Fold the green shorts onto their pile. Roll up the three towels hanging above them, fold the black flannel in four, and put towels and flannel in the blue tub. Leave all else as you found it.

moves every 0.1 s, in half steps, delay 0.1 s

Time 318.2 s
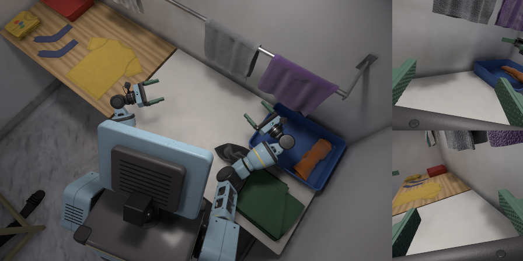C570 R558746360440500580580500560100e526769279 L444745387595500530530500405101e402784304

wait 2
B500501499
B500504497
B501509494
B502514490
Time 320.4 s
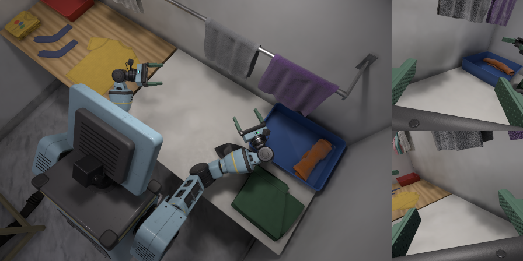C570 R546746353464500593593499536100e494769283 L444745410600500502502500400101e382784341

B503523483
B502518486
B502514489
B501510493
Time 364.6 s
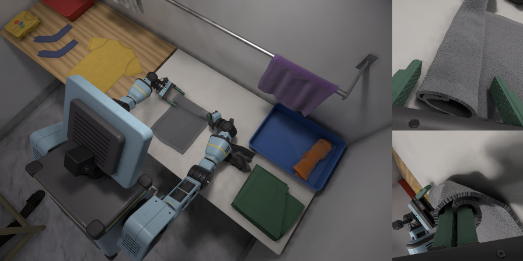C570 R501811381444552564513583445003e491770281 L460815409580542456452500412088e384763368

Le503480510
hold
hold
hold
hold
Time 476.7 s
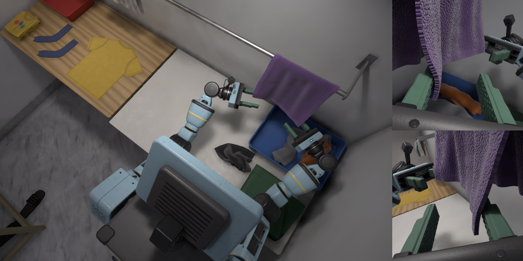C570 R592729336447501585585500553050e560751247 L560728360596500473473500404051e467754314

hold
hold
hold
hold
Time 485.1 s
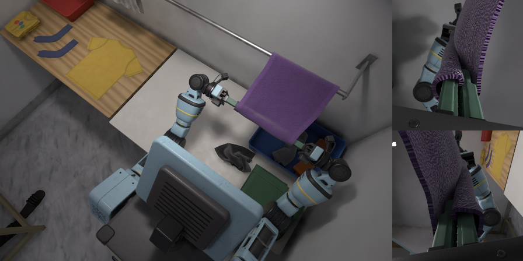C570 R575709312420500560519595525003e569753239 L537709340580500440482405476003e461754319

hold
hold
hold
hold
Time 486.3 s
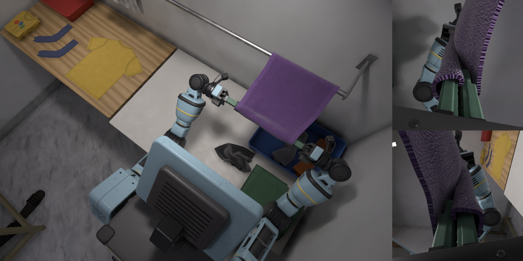C570 R575709311420500560518595525003e569753239 L537709340580500440482405476003e461754319

R465500459e494542475 L463500460
R465496459 L463498460
R465498461 L463500463
R466500463500500500500 L464500464
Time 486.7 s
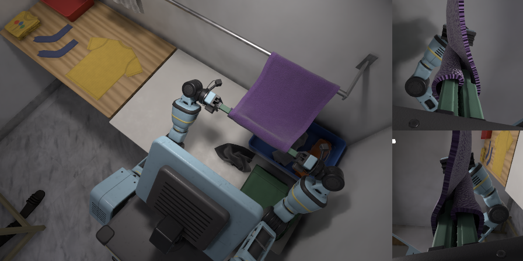C570 R567709303420500560519595524003e568761234 L529709332580500441482405476003e458762316

R466500460 L464498464
R466500460 L463500463
R463500465497500500500 L461502467500500503500
R459502471493502500500 L458504473499498506500
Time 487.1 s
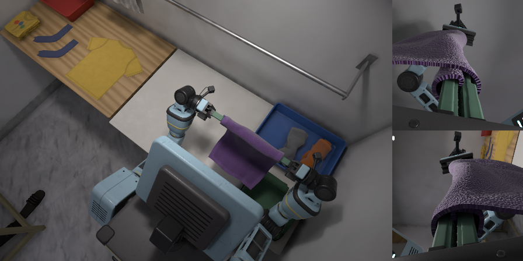C570 R560709295420501560519595524003e565768231 L521709324580500441482405476003e455768313

R457504474493502500500 L454504477499498508500
R457504475493502500500 L454504477497500510500e458518511
R457504474490502500500 L455502476497500510500e457516512
R457504474490502500500 L455504476499498508500
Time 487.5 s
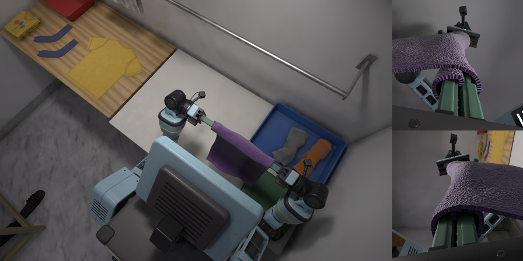C570 R550710290421504561519597518003e562773229 L512710318581504442489403477003e449772313

R458502473490502500500 L455504476499498508500
R458504473490502500500 L455506476497498510500
R457506474492502499500 L456504477497498510500e457510509
R461504477492500499500 L458504479497498507500e446506514
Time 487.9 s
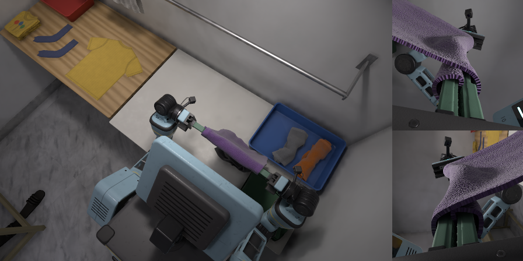C570 R540711284422508562519598510003e559776227 L502711313582509443496402479003e443775313

R475502486494500499500 L473502487498500504500e461504511
R491502494497500500500
hold
R504500499 L501500502
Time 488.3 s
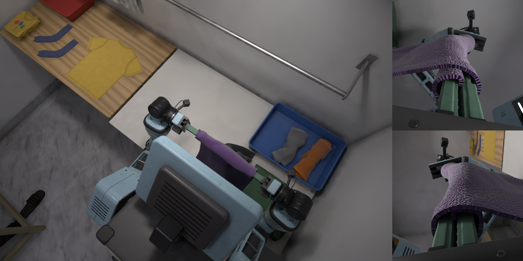C570 R536711282422510562519598507003e558778226 L498711310582510443498402480003e435777315

hold
hold
hold
hold
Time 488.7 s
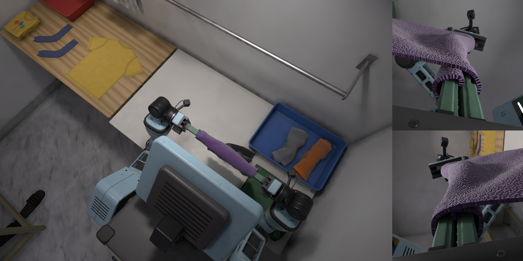C570 R536711282422510562519598507003e558778226 L498711310582510443498402480003e435777315

B500501500
B500504500
B500508500
B500512500
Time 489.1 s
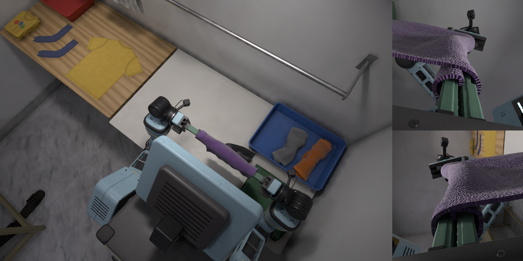C570 R535711282422510562519598507003e558778227 L497711311582510443498402480003e435777315

B500516499
B500520499
B500523499
B500526500
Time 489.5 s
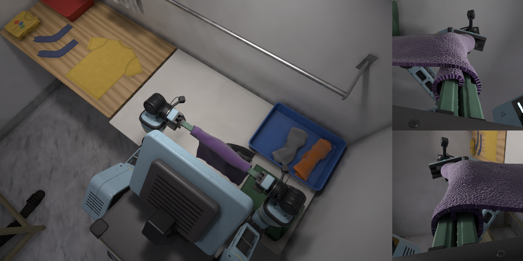C570 R529711286423510562519598507003e552778230 L491711315582510443498402480003e430777319

B500528500
B500531499
B500533499
B500535499
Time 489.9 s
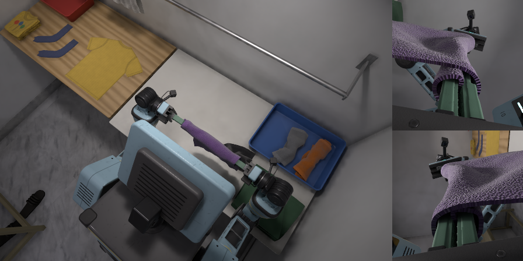C570 R518711295423510563519598507003e540778239 L480711324582510443498402480003e417777329

B500536499
B500538499
B500539499
B500539499
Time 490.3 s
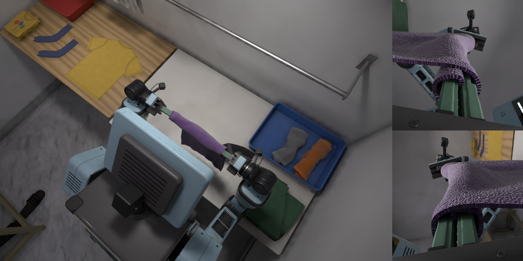C570 R505711305423510563519598507003e527778249 L467711334581510443498402480003e404777339

B500538499
B500538499
B500538499
B500537499
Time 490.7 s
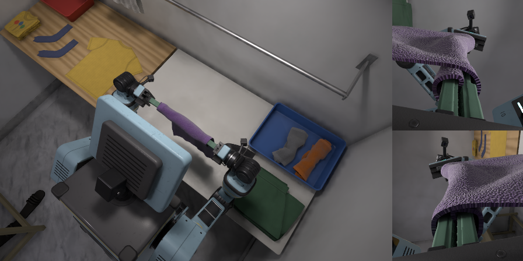C570 R492711314423510563519598507003e514778259 L454711343581510442498402480003e391777349

B500535499
B500533499
B500530499
B500528499
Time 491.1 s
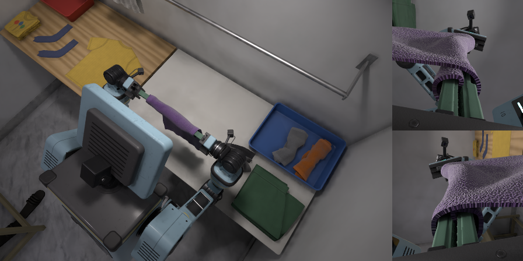C570 R480711323423510563519598507003e502778267 L443711352581510442498402480003e380777358

B500525499
B500522500
B500519500
B500515500
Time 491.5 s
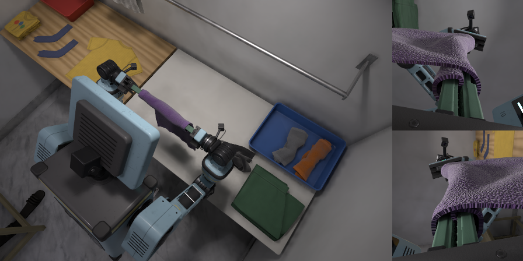C570 R473711328423510563519598507003e496778272 L436711358581510442498402480003e374777362

B500511499
B500508500
hold
hold
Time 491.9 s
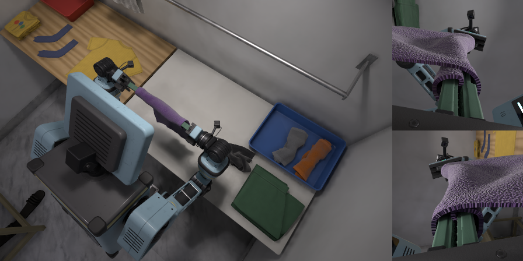C570 R470711331423510563519598507003e492778275 L432711360581510442498402480003e370777366

hold
hold
hold
hold
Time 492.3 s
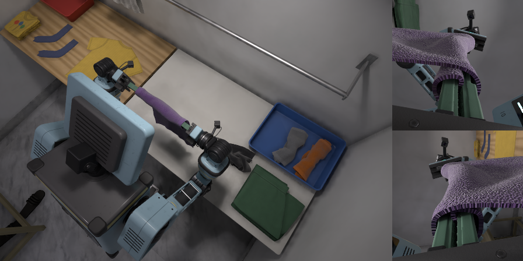C570 R470711331423510563519598507003e492778275 L433711360581510442498402480003e370777366

hold
hold
R500500500 L500500500
hold
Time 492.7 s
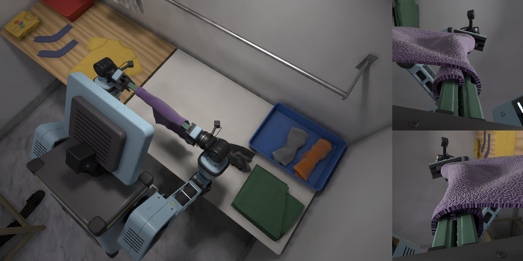C570 R470711331423510563519598507003e492778275 L432711360581510442498402480003e370777366

hold
R491510492496502501500 L488510491498498504500
R478520481490502503500 L476520481494496509500
R471526474486502505500 L466526475491496512500
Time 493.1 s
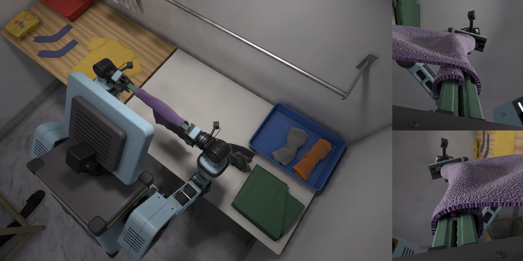C570 R469713330424511564518598505003e491778275 L431713359581511443500402481003e369777365

R470526473484502505500 L466526475492496513500
R471528474484504505500 L468528474492496513500
R472528476485504504500 L468528474491496514500
R472528476485502504500 L466528475491496514500
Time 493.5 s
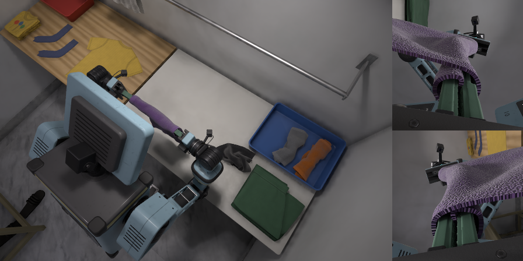C570 R461719324425516564514599493003e488785268 L423720353582515445511401489003e360783361

R471526474485502504500e508516461 L466526475492496513500
R471528474484504505500e510516457 L468528477492496513500
R472526476485504506500 L469526476492496513500
R481518484491502504500 L478518484494496509500
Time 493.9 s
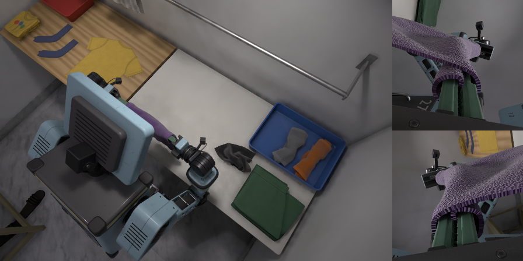C570 R455725319426520564511598483003e488787262 L417725348582520447519402494003e354786358

R492506493496500501500
L498500501
hold
R503500500
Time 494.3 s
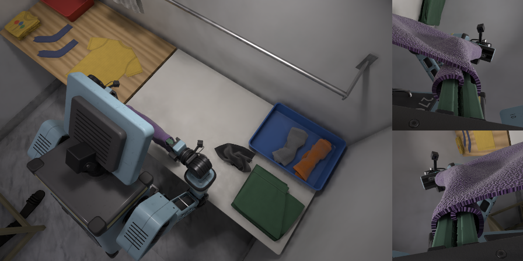C570 R453726318426521564510597480003e487789260 L415726346582521447522403496003e351787357

L498500501
hold
hold
R505516504 L501514504
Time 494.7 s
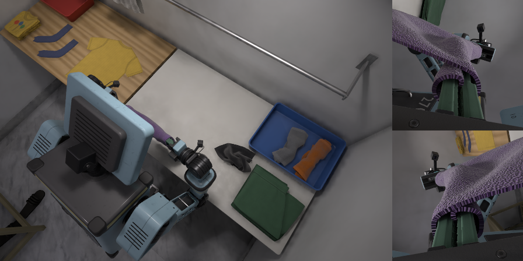C570 R453726318426521564510597480003e487789260 L415726346582521447522403496003e351787357

R506530505 L503530508e500518473
R508536507 L504538509
R509536508 L506536511
R516540518497500500500 L513540520500502503500e484510482
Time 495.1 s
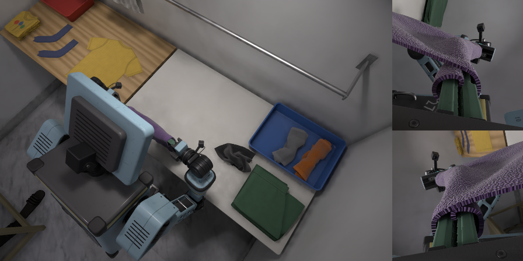C570 R454732319426520564510598480003e484792256 L416732348582521447522403496003e350791352

R522542529494500499500 L520544530499502506500e469500498
R525544534493498498500 L524544535500500507500e472496503
R525544534493498498500 L525544536500500507500
R527544532493500498500 L525544536499500506500
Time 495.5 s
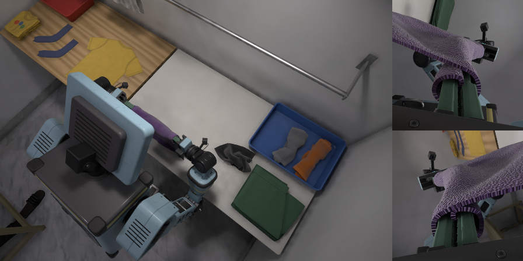C570 R458741325425523562511597477003e482794253 L420741353581523446525403496003e346792350

R528544534493500498500 L524544535499502506500
R526544535493498498500e501500504 L524544535500502507500
R525544534e500500507 L525544536500500507500
R526542535493500498500e502498506 L523544538500498507500
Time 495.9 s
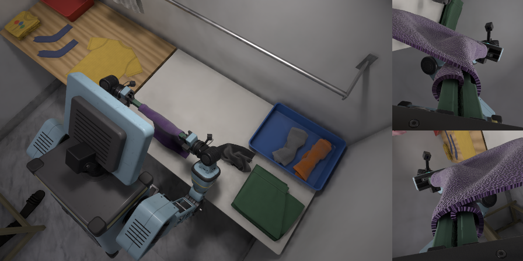C570 R464750333425526560512596473003e482794253 L426750361579526445529404496003e347791350

R528542534492502496500 L525542536500498507500
R528540534494504495500 L526540538502498509500
R528542537493504498500 L526544538502496509500
R528540537493504498500 L526542538503496508500
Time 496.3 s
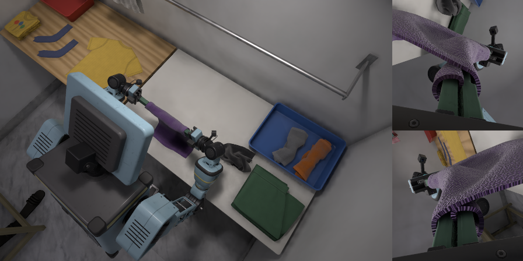C570 R470759340426531560514594469003e483793254 L432759368578531446534406496003e348791351

R528542537494504495500 L526542538503496508500
R529542536494504495500 L526540538502496509500
R529542536492502496500 L526542538500498507500
R528542537492502496500 L525542536500498507500
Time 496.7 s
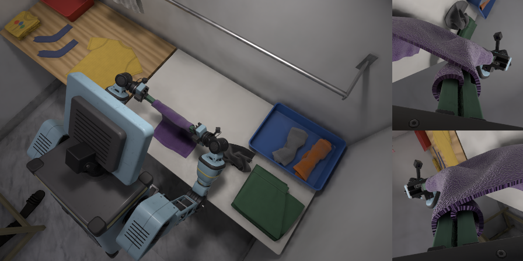C570 R475768348428535560515592464003e485791256 L437768376578535448539408496003e351789354

R528540537492504496500 L524542539503496508500
R526540535493504498500 L524542539503496508500
R526540535495504496500e502490523 L525542536502496509500
R526542535495504496500 L524542535500496507500
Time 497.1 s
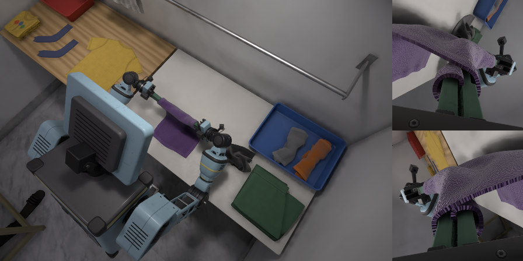C570 R482778356430540560516590459003e487788261 L444778385577540450544410496003e355786357

R525542534495504496500 L524542535502496506500
R526544531495506496500 L522544533502494506500
R526544531495506496500 L522544533502494506500
R524544532495506496500 L522544533502494506500
